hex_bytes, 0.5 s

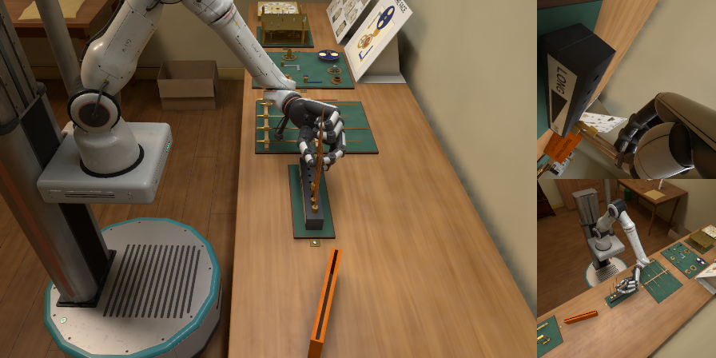R 120 598 728, -19 -1 -98, 98 3 -19, 0, tips 22 57 176, 34 78 178, 9 77 178, -14 60 79, -31 60 72. Base. Camera 743, 1 67 74, 100 -1 0

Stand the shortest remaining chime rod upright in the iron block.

82B7EF7FB800800800FFF800800800800800800800800800800800800800800800800800800
